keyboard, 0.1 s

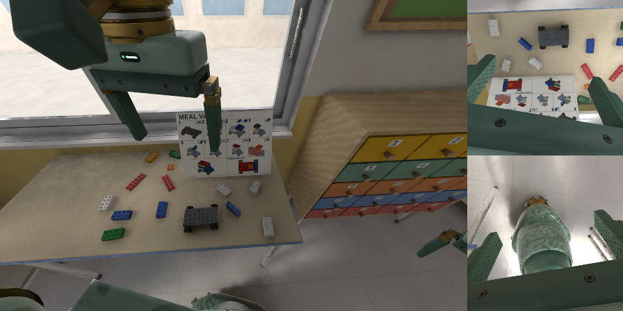R 474 413 39, -4 99 -15, 47 -12 -88, 110. L -86 144 181, 0 100 0, -98 0 20, 110. Base. Camera 614, 0 72 70, 100 0 0

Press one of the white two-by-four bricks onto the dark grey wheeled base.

L> d5 f6 w1 q3 x4
